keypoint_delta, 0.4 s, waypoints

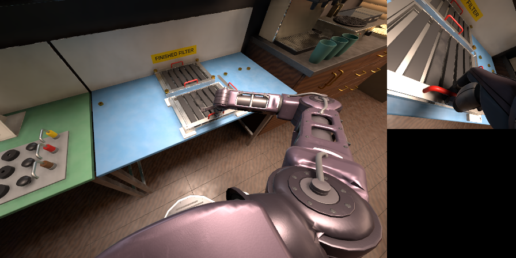R 121 517 440, 16 98 -8, -3 8 100, 0, tips 13 37 103, 20 38 104, 5 37 103, -8 36 47, -18 35 43. Base. Head -20 56. Camera 575, 0 83 56, 100 0 0

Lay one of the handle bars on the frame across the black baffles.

R500514500501500499501500499t508540468i494488494m498484489r500500500l501499501 E501500
